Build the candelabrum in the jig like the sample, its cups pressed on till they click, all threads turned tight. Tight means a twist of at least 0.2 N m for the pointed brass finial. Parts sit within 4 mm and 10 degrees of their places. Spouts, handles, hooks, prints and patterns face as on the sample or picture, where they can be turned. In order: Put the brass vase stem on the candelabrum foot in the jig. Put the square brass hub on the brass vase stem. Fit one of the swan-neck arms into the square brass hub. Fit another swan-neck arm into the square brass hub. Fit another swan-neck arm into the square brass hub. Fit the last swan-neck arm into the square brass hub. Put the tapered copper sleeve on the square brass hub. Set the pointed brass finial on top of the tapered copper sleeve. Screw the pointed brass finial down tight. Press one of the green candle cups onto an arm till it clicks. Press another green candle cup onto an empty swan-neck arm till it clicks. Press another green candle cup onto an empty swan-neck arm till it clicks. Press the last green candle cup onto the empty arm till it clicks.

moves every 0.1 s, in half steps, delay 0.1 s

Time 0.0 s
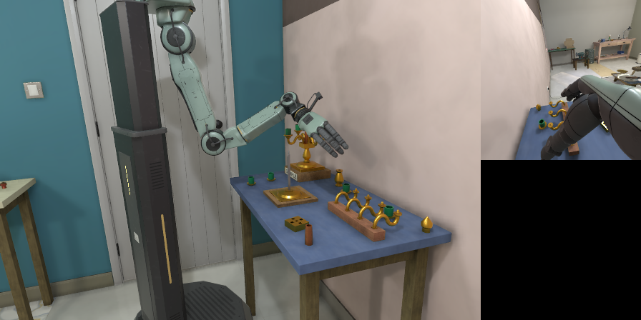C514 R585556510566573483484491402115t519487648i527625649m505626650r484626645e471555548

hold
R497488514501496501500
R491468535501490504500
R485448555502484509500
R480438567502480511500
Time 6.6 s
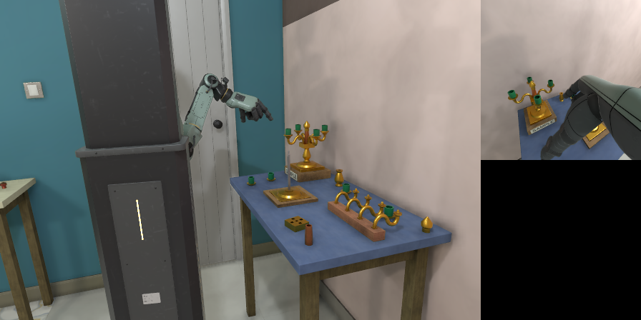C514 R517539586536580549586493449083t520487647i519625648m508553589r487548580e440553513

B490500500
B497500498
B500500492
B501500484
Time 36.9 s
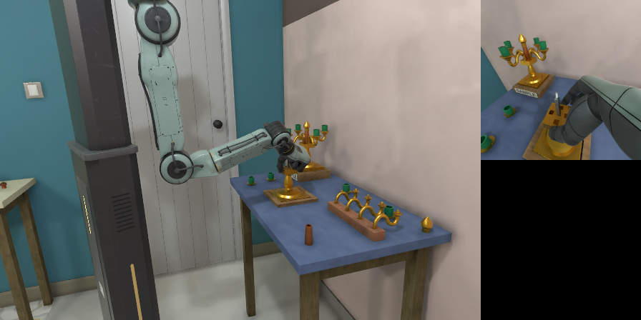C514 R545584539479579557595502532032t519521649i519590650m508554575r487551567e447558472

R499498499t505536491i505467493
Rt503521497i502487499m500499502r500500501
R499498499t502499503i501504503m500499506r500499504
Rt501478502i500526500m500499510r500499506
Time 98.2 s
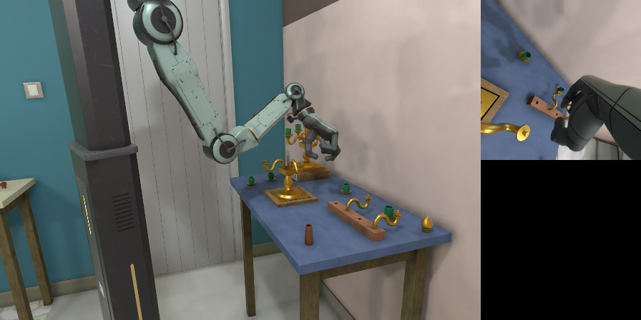C514 R570569504482587455598516491011t522535629i524578630m508552589r487548580e481549492

R556514424505548490500
R554514426505548490500
R551516426502548490500
R551518426502548490500
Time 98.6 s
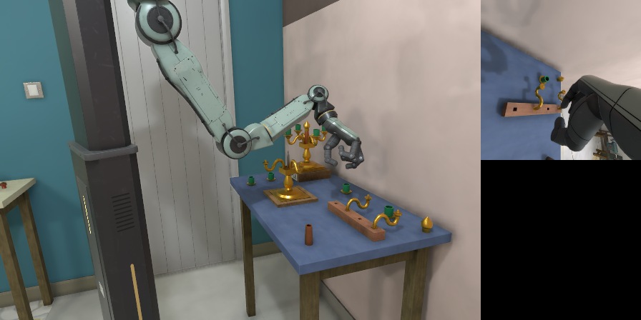C514 R582573488472590467589512456011t522535629i524578630m508552589r487548580e492545489

R550518427502548490500
R548518428500550489500
R547520430498548489500
R542524431498548489500t501500500
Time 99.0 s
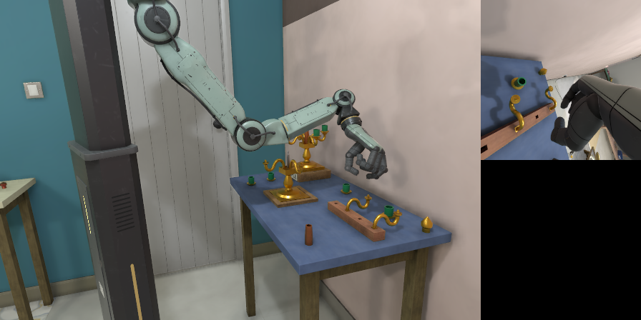C514 R593577472468593480566507426011t522535629i524578630m508552589r487548580e504538486

R540526434498546489500
R535530438498542489500
R528536445498538489500
R519538458498528491500
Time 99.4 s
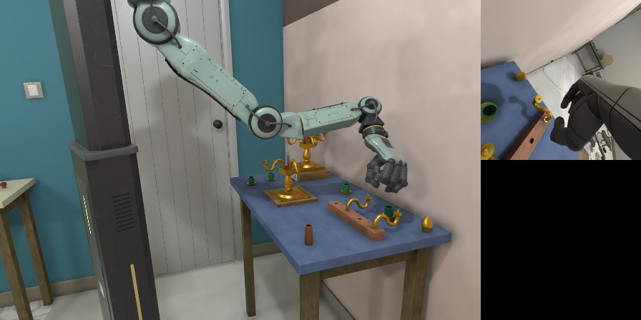C514 R602583458470595490537502407012t523535629i524578630m508552589r487548580e517528481

R507536472499518496500
R499528487499510496500
R497518497
R497508500
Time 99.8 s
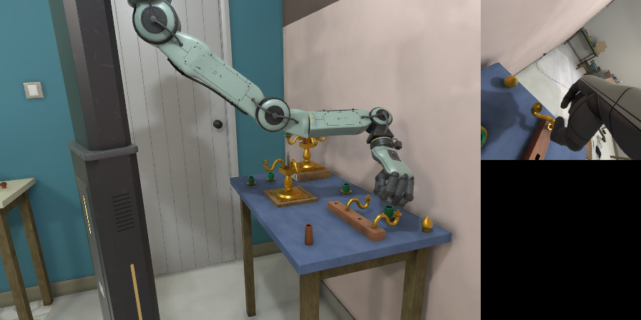C514 R603591453472596493525500403012t523535629i524578630m508552589r487548580e523523478

hold
hold
R496524498
R489546497
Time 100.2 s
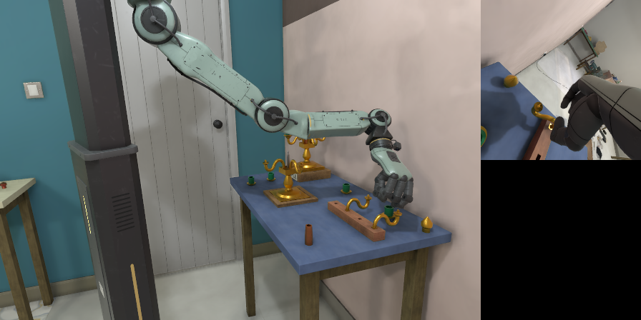C514 R603593452472596493525500403012t523535629i524578630m508552589r487548580e522523478

R485550498
R487542498
R493524498
R497506500500500500500
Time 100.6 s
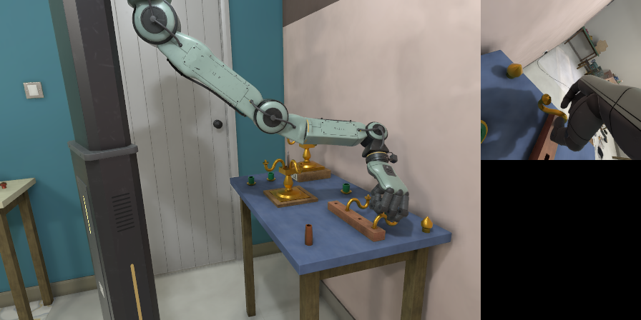C514 R600602452472596492525500403012t523535629i524578630m508552589r487548580e521524478

hold
R500500500
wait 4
R500498500t500503500i500497500
R499498499t500505500i500495500
R499498499
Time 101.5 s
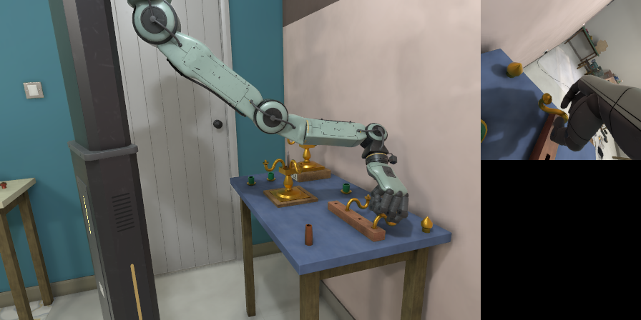C514 R600602452472596492525500403011t523535629i524578630m508552589r487548580e521524478

Ri500495500
Ri501495500
Rt500501500i501495500
Rt500502500i501495500
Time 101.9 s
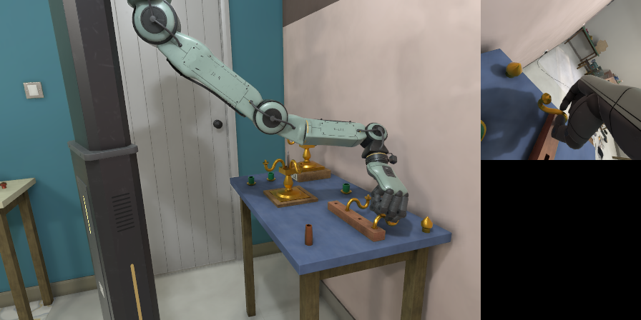C514 R600602451472596492525500403003t523540629i524571631m508552589r487548580e521524478

Rt499503500i500495500
Rt500499500i499500500
Rt501507496i501493496m500500498r500500499
Rt502516491i503486491m500500496r500500496
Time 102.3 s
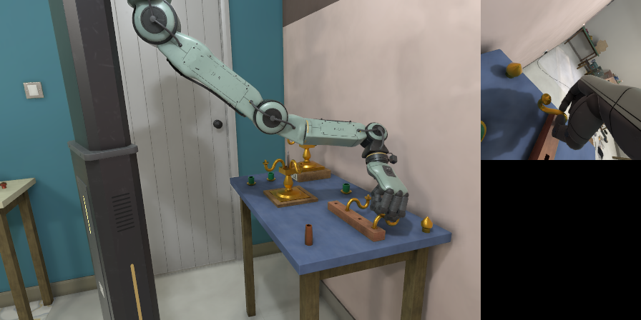C514 R600602451472596492525500403001t522540629i524568631m508553589r487548580e521524478

Rt503522488i504481487
Rm500500496r500500496
Rt503521489i504481488m500500496r500500497
R499496501m500500496r500500497
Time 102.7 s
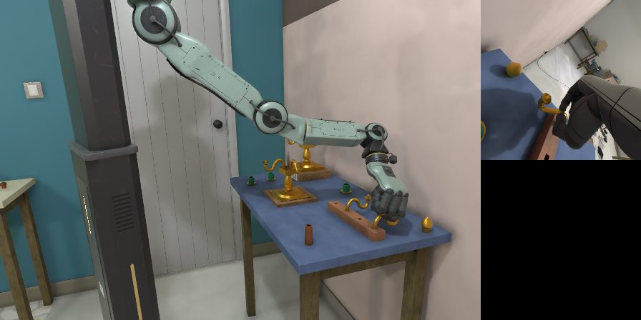C514 R600602451472596492525500403000t523543628i525566630m508553584r487548574e521524478

R499480501m500500496r500501497
R499462501500498500500m500500496r500501497
R492454512501494499500
R483454523501490499500i505480487m500500497r500501497
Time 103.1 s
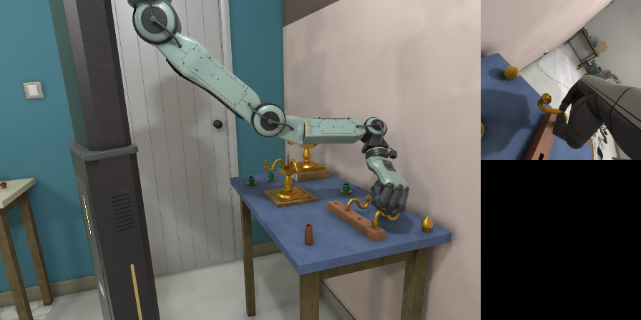C514 R600596452473596492527500404000t523544628i525566630m508553579r487549571e519526478

R480454529500488497500
R477456534500484494500m500501498r500501498
R471458543503480494500
R465458548503478494500m500501499r500502499
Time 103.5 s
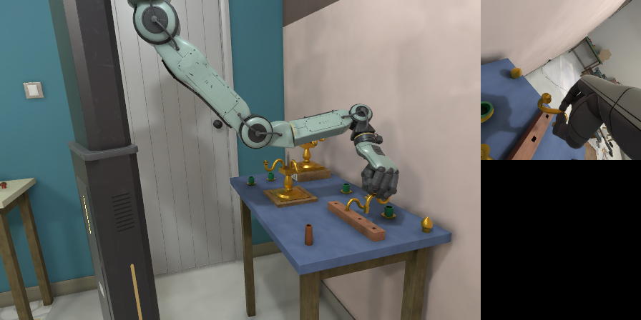C514 R595586459477597490537500407000t523544628i525566631m508553576r487550568e509535480

R461456555505476493500
R455456560505474493500
R452454569506470492500
R447452573506468492500
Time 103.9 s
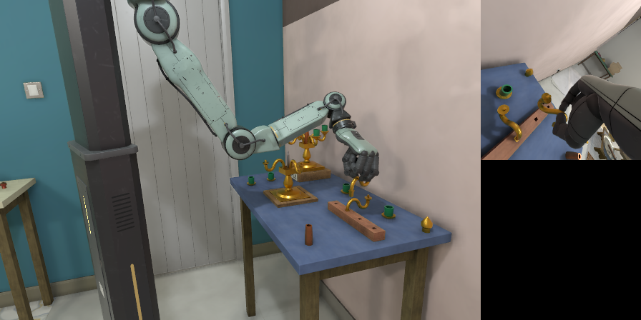C514 R586576472485598490555499416000t523544628i525566631m508554576r487552567e496544482

R446452574506466492500
R445452573507466493500
R443454574509466495500
R443456574509466495500
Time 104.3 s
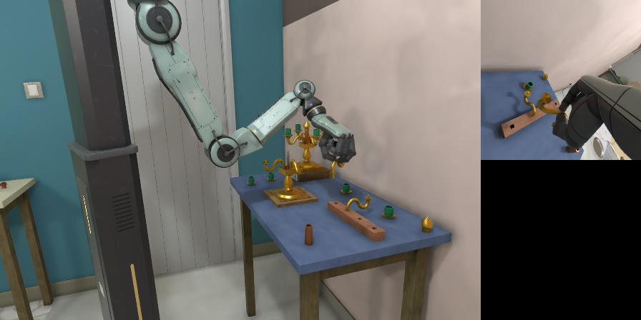C514 R573564490496600493577499436000t523544628i525566631m508554576r487552567e480551485

R442458573510464496500
R439460572509464498500
R440462574507464499500
R440466574507464499500
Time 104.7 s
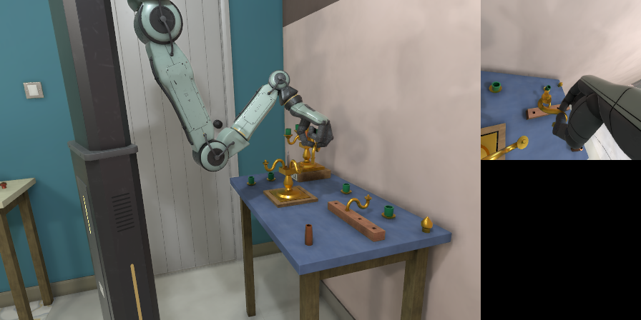C514 R561556504500600497590498456000t523544628i525566631m508554576r487552567e473553485

R440472574506464500500
R442478575503464500500
R446482577501464501500
R449492577497464503500
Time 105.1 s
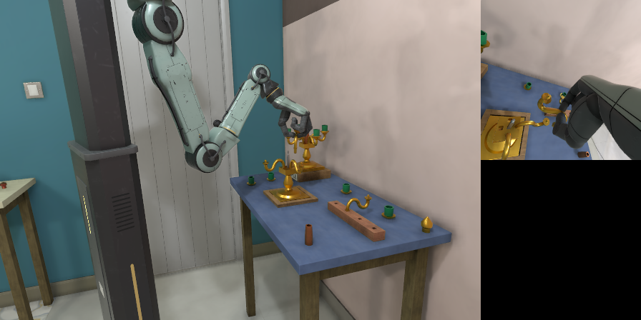C514 R546550523502600499599498485000t523544628i525566631m508554576r487552567e466555487

R457504577494466503500t503519489i505479486
R466516575490466501500
R474526573486468499500
R483538570483470499500
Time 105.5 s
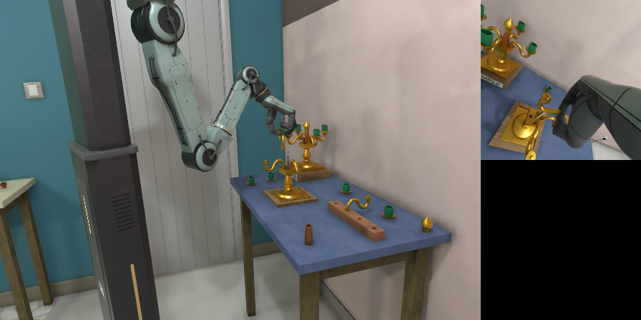C514 R538552536502600493600498508000t523544628i525566631m508554576r487552567e464555490

R493548563482470498500
R502556555482474498500
R507556540486480497500
R512550522490486495500
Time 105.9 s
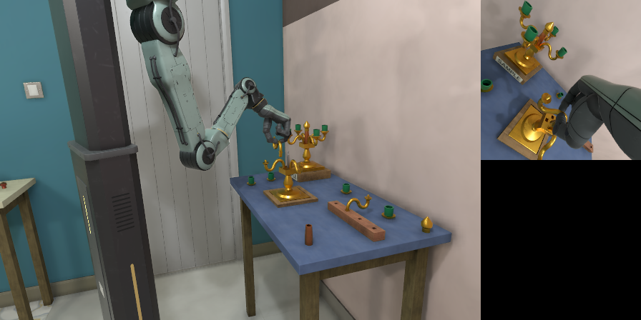C514 R537563549507597479596499529000t523544628i525566631m508554576r487552567e462555492

R512536508494492497500
R510520499
R506510497
hold
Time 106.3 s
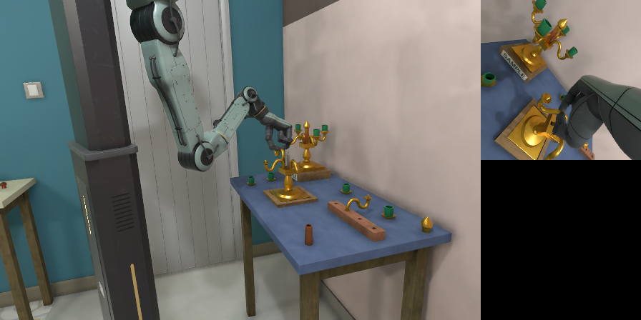C514 R539569550510596475594499534000t523544628i525566631m508554576r487552567e460555491

hold
hold
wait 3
R503500497503498497500
R504502496503498494500
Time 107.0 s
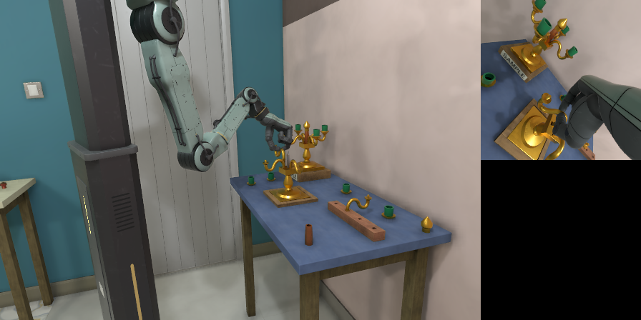C514 R540570550510597476594498534000t523544628i525566631m508554576r487552567e460555491

R506504495505498493500
R506506495505496493500
R503508497
R503510500500500497500
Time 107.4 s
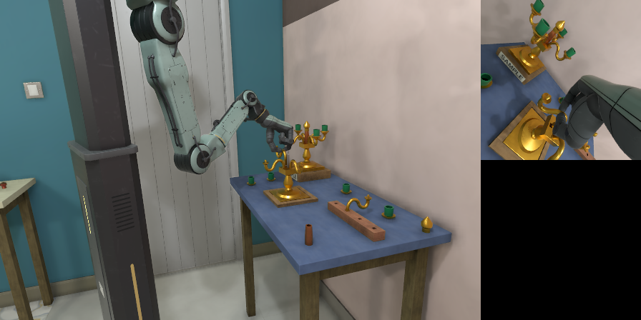C514 R541571549515597479593493536000t523544628i525566631m508554576r487552567e458556487

R500512500
R500512500
R500510500
R499512499
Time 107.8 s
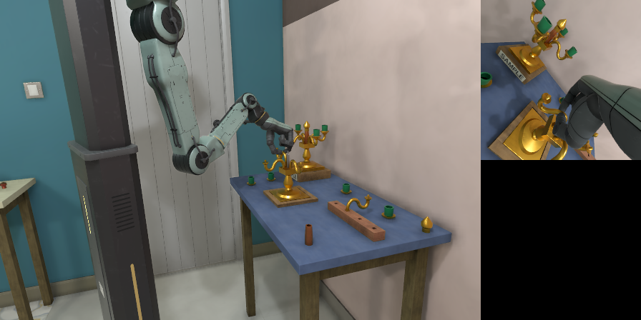C514 R541573550516596479593492536000t523544628i525566631m508554576r487552567e457556486

hold
R502508496
hold
hold
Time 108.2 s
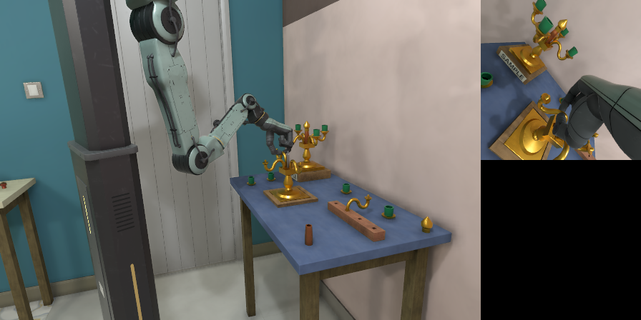C514 R541573550516596479593492536000t523544628i525566630m508554576r487552567e457556486

hold
hold
R500502500
R500506500
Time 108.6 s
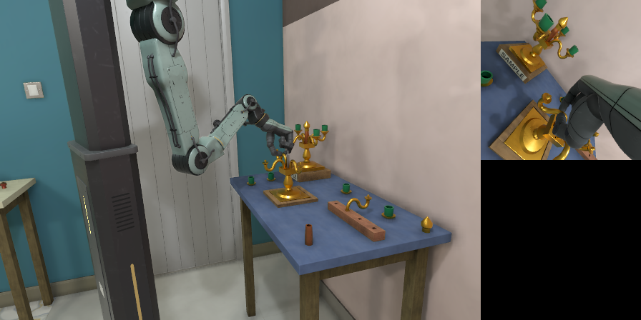C514 R541574549516596479593492536000t523544628i525566631m508554576r487552567e457557486

R500508500
R500508500t502519490i505479485
hold
hold
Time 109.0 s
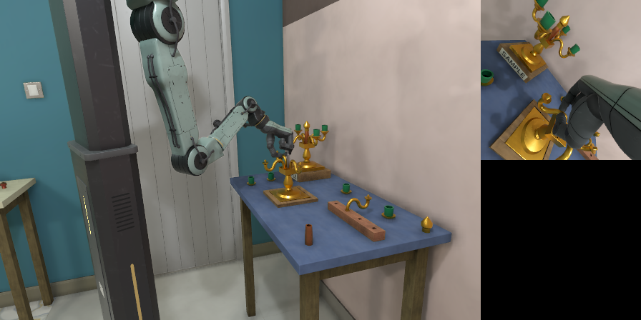C514 R541576550516596479593492535000t523544628i525566631m508554576r487552567e456557485

hold
R500504500t501510496i502489493
R500506500t501500500i500499500
R499504499t500499500i500501500
hold
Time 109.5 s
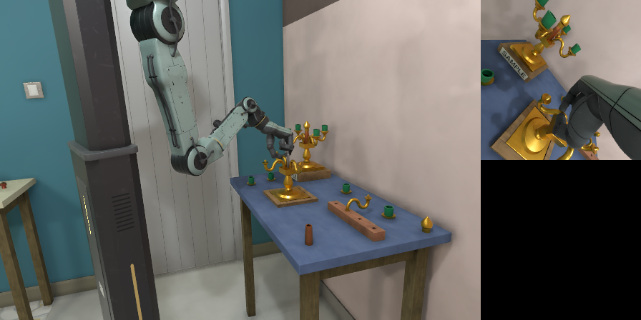C514 R541577550516596479593492536000t523543628i525566631m508554576r487552567e456557485

Rt500500499i500500499
R501502499t500499500i500501500
Rt500495500i499505500m500500501r500500501
Rt500493501i499508500m500499506r500498505
Ri499507499m500498509r500499506
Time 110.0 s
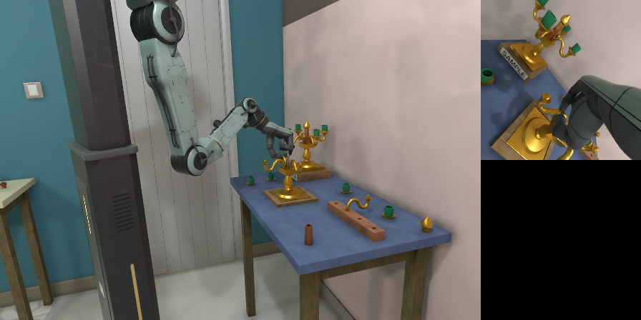C514 R541577549516596479593492536002t523540628i524570631m508554576r487552568e456557485

Rt500499501i500503500m500498509r500499506
R499488501501498501500t500498500i500503500m500500507r500499506
R495462507t500499500r500498505
R500442500500492500500m500501503r500498504
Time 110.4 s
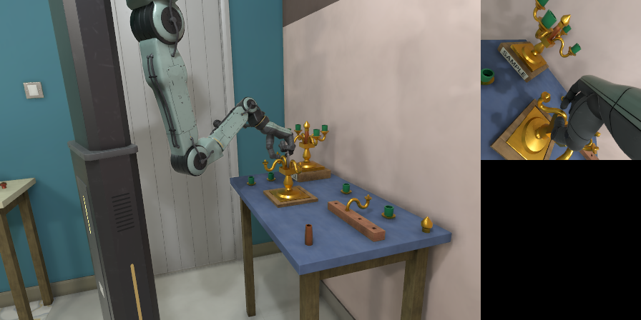C514 R541576549516597479593493536009t522536629i524576631m508552587r487550575e456557485

R515440478501478501500
R531450457501468504500
R539462445501464504500
R543476441501464504500
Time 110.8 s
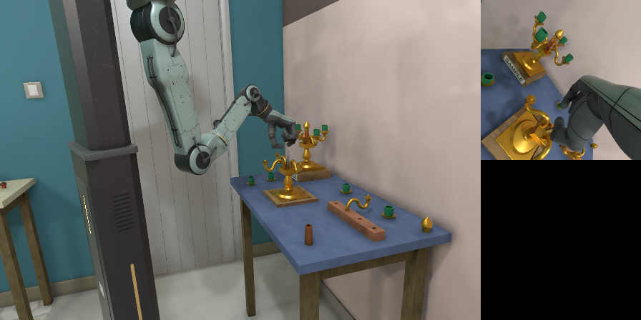C514 R544564546517597483587494550012t522535629i524578631m508553589r487548579e459556486

R543486441501464504500
R545494440503462503500
R546502438501462504500
R548508437501464504500
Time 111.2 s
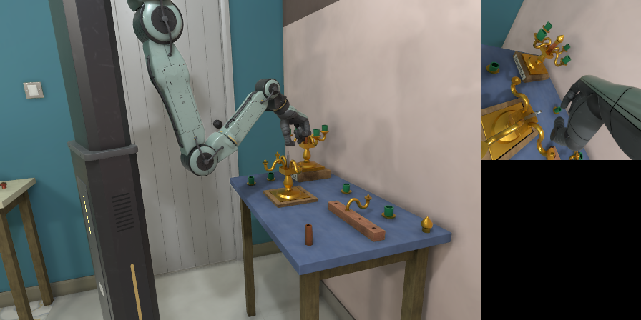C514 R554561533518598489569495572012t522535629i524578631m508553589r487548579e465556482

R549516436501464504500
R549522436500464506500
R549526436500464506500
R549528436500464506500
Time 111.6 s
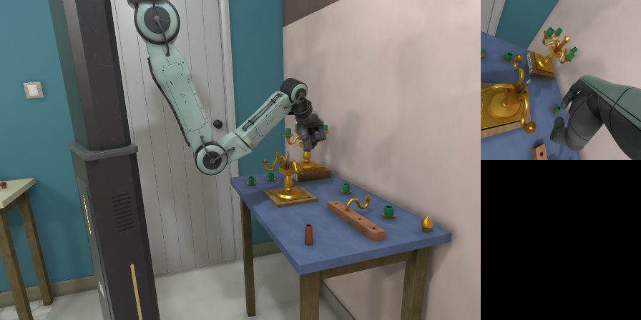C514 R565564519517598495546497589012t522535629i524578631m508553589r487548579e475554478

R549530436500464506500
R549532438500462506500
R549534441498464504500
R548536445498464504500
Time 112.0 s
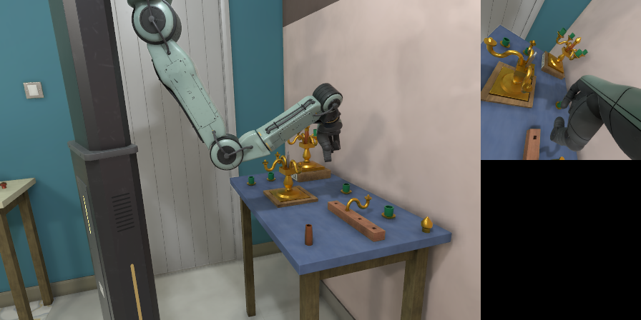C514 R577572503513599500515498599012t522535629i524578631m508553589r487548579e493546471

R545536448496466504500
R542536451497468503500
R536538459497472503500
R531540466497476503500
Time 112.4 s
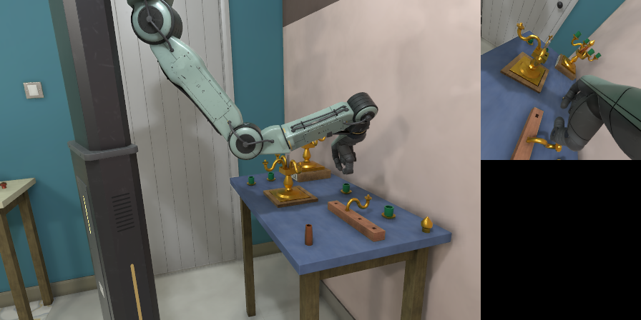C514 R587580492509600502489499599012t522535629i524578631m508553589r487548579e507537467

R528542471499478501500
R521542478497484500500
R512536486497492500500
R506524495499496499500
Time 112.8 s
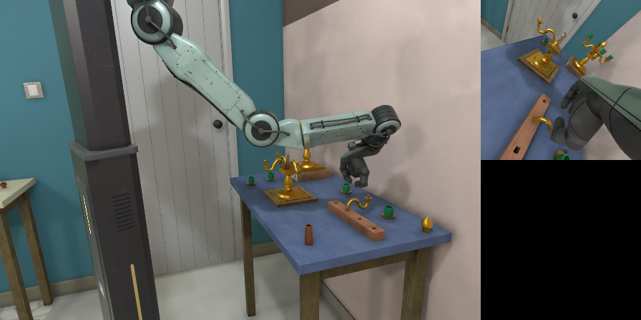C514 R592588487508600502476500597012t522535629i524578631m508553589r487548579e515531465

R501512499
hold
hold
hold
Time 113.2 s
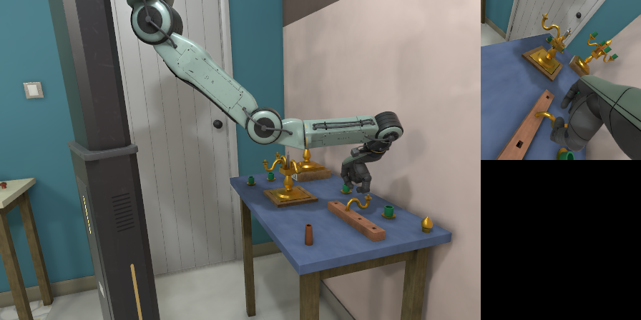C514 R593592486508600502474500596012t522535629i524578631m508553589r487548579e516529465

R503524503
R506546503500502500500
R506550503
R504540502
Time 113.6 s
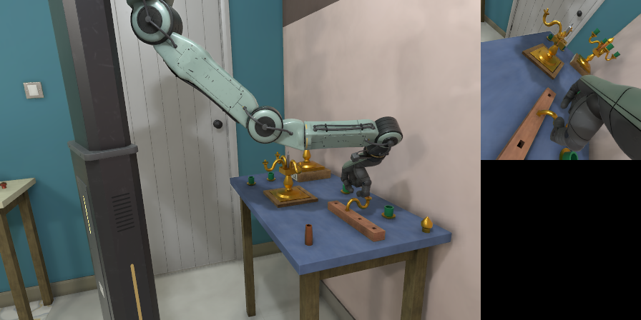C514 R594598486508600502475500597012t522535629i524578631m508553589r487548579e518527465

R501522501501500499500
R500506500
hold
hold
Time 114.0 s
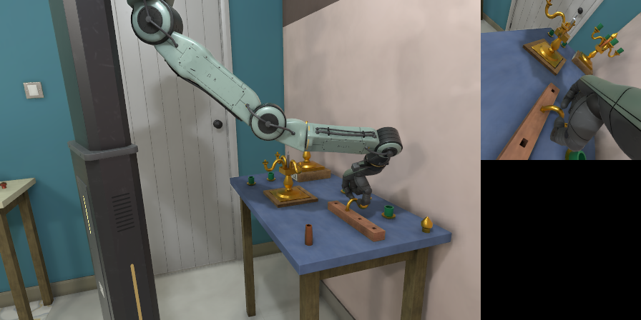C514 R594603486508600502475500597012t522535629i524578631m508553589r487548579e519527465

hold
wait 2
Rt500504500i500496500
Rt500505500i500495500
Ri501495500
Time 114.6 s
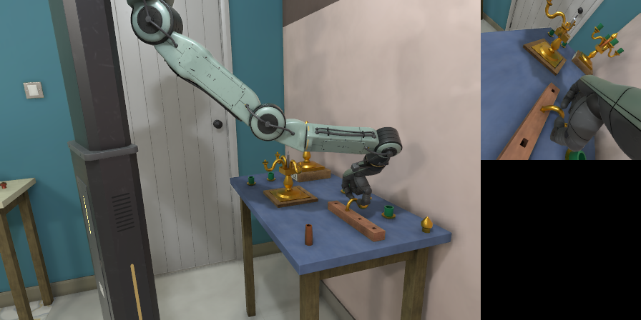C514 R594603486508600502475500597009t522536629i524576631m508553589r487548579e519527465

Ri501495500
Ri501495500
Rt500501500i500495500
Rt500503500i500495500
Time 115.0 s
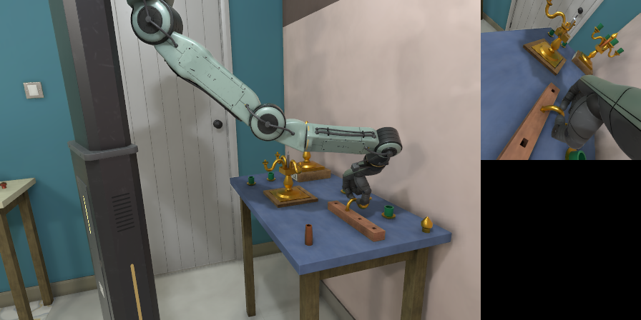C514 R594603486508600502475500597003t523540629i525571631m508553589r487548579e519527465

Rt500504500i500499500
Rt500507496i501493496m500500499r500500499
Rt502515492i503486491m500500496r500500497
Rt503520487i505480486r500500496
Rt503520488m500500496
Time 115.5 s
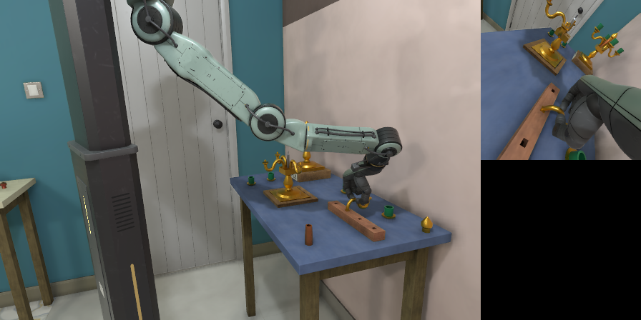C514 R594603486508600502475500597000t522542628i524568631m508553588r487548578e519527465

Rt503521488i505479487m500500496r500500497
Rt503518490i504482489m500500496r500500497
R500496500t502514493i503486492m500500496r500500497
R500480500t501510495i502489494m500500496r500501497
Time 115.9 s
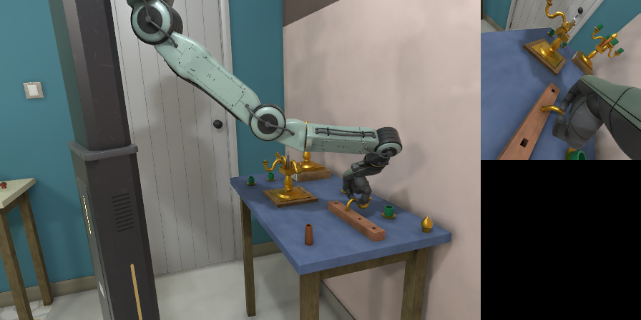C514 R594603486508600502475500597000t522542629i524568631m508553582r487548574e519527465

R498460504m500500496r500501497
R491442522m500500497r500501497
R480436543499498499500t502511494m500501497r500501497
R469446567500496497500t502513493i503487492
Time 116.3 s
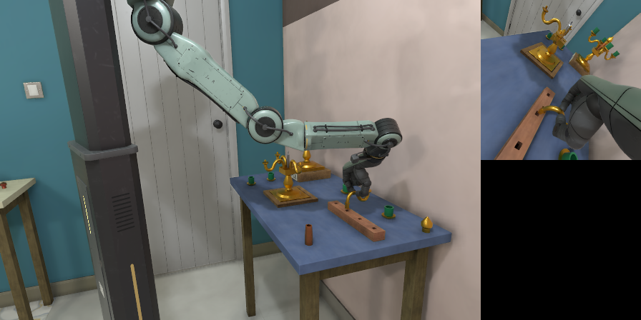C514 R594595488509600502475500597000t522542629i524567631m508553578r487549570e516530466

R460460583501496499500t502515492i503485491r500502499
R457466589501496499500t503517490i503483489
R457468589t504519490i502481488
R455468587501498499500t505521488i503479486
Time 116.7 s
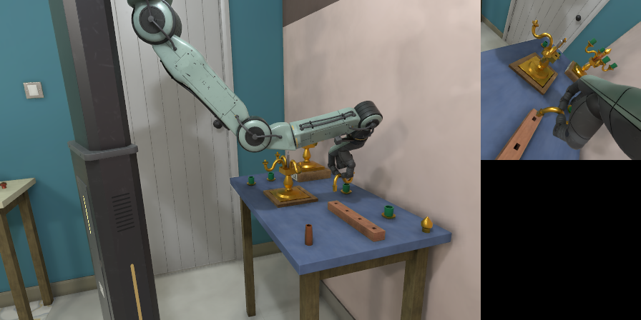C514 R584583507511599503472501596000t521542628i526567631m508554576r487552568e506538475

R457466586
R457464586501500499500
R455466587501500499500
R455466587503498497500
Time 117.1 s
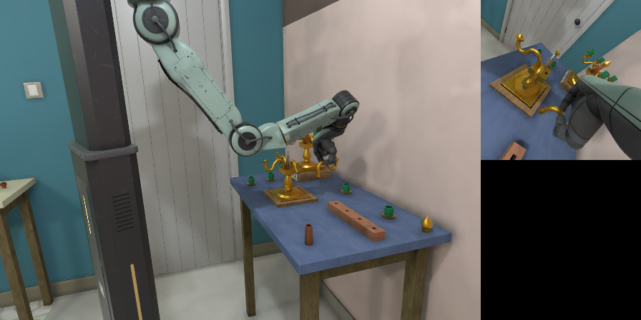C514 R576577524513599503472501596000t521542629i525567631m508554576r487552568e500541481

R455468584
R456470582501500499500
R456476573503500497500
R460488548
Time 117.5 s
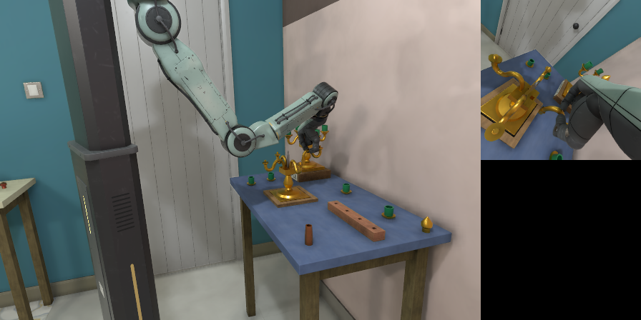C514 R566569543515599503471501596000t521542629i525567631m508554576r487552568e495543488

R468498521501498499500
R481502503
R492504494
R497504494
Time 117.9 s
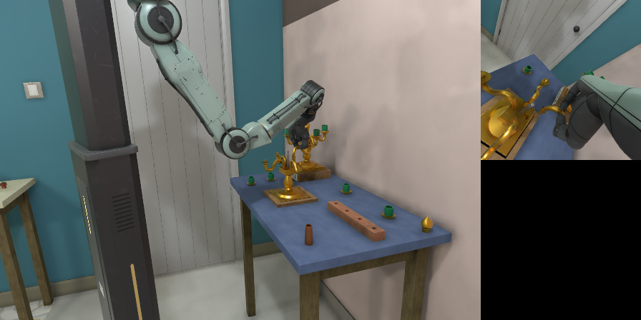C514 R559568550516599504470501595000t521542629i525567631m508554576r487552568e491546490

hold
hold
hold
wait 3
R499502490496500504500
